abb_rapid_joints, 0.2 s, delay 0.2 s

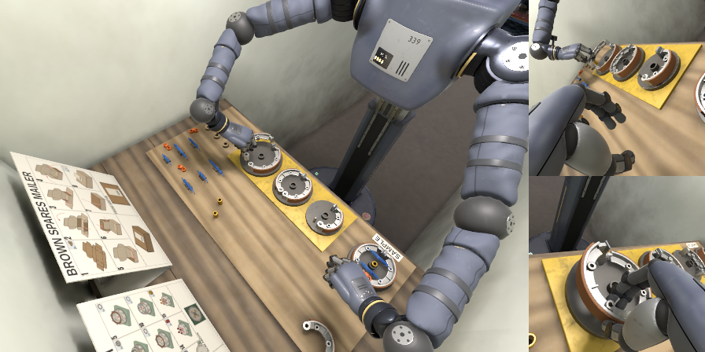R joints 62 45 -84 75 112 -87 -106, 446 -245 82, -11 -3 -99, -67 74 5, 17, tips 15 30 124, 24 64 125, 7 61 125, -10 43 56, -22 42 51. L joints 54 31 -34 45 92 -106 -113, 566 274 145, 1 -24 -97, 44 87 -21, 35, tips 15 -21 124, 24 -72 125, 6 -72 125, -10 -40 66, -21 -39 60. Torso joints 786. Base. Camera 806 239 800, -39 -40 -83, -75 66 3
T_ROB_R: MoveAbsJ [62.0,45.1,-84.0,75.4,112.2,-86.6,-105.8], vmax, fine, tool0;
T_ROB_R: g_MoveTo 17.2;
T_ROB_R: Set_thumb [14.9,30.2,123.8];
T_ROB_R: Set_index [23.7,63.6,125.4];
T_ROB_R: Set_middle [7.2,61.3,125.0];
T_ROB_R: Set_ring [-10.4,43.1,55.7];
T_ROB_R: Set_little [-22.0,41.7,50.9];
T_ROB_L: MoveAbsJ [53.8,30.8,-33.9,45.1,92.2,-105.6,-112.8], vmax, fine, tool0;
T_ROB_L: g_MoveTo 35.5;
T_ROB_L: Set_thumb [15.2,-21.5,124.3];
T_ROB_L: Set_index [24.2,-71.8,125.2];
T_ROB_L: Set_middle [6.1,-72.1,125.3];
T_ROB_L: Set_ring [-9.8,-40.0,66.3];
T_ROB_L: Set_little [-21.3,-38.6,59.9];
Set_torso [786.2];
Set_base [0.0,0.0,0.0];

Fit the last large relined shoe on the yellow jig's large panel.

T_ROB_R: MoveAbsJ [61.6,44.7,-84.0,74.6,112.2,-86.5,-106.3], vmax, fine, tool0;
T_ROB_R: g_MoveTo 2.4;
T_ROB_R: Set_thumb [17.1,51.2,116.2];
T_ROB_R: Set_index [22.0,51.8,121.5];
T_ROB_R: Set_middle [6.2,51.1,120.5];
T_ROB_R: Set_ring [-10.7,43.5,55.4];
T_ROB_R: Set_little [-21.6,41.6,50.9];
T_ROB_L: Set_thumb [15.6,-22.0,124.3];
T_ROB_L: Set_index [24.2,-72.3,125.1];
T_ROB_L: Set_middle [6.1,-72.2,125.2];
T_ROB_L: Set_ring [-9.8,-39.9,66.2];
T_ROB_L: Set_little [-21.1,-38.6,60.0];
